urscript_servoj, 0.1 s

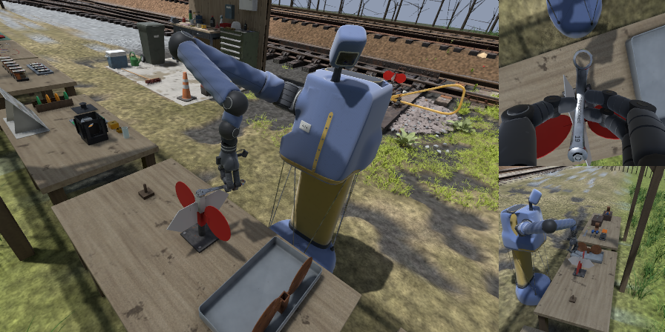R joints 120 33 -112 125 -72 17 111, 610 -113 255, 0 0 -100, 36 93 0, 10, tips 0 -19 160, 15 13 161, -15 13 160. Torso joints 625. Base. Camera 1203 503 945, -63 -54 -56, -68 73 6
servoj([2.1001, 0.5780, -1.9522, 2.1868, -1.2571, 0.3048, 1.9361])
rq_move(238)
set_thumb([0.000, -0.019, 0.160])
set_index([0.015, 0.013, 0.161])
set_middle([-0.015, 0.013, 0.160])
set_torso([0.625])
set_base([0.000, 0.000, 0.0000])

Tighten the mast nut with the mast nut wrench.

servoj([2.0964, 0.5648, -1.9467, 2.1678, -1.2535, 0.3135, 1.9894])
rq_move(255)
set_thumb([0.000, -0.003, 0.149])
set_index([0.015, 0.003, 0.155])
set_middle([-0.015, 0.003, 0.154])
set_base([0.000, 0.000, 0.0001])
